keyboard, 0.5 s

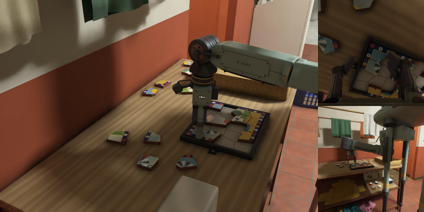R 125 507 828, 0 100 0, 11 0 99, 85. Base. Camera 560, 0 47 88, 100 0 0

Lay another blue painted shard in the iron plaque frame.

> a84 w5 q49
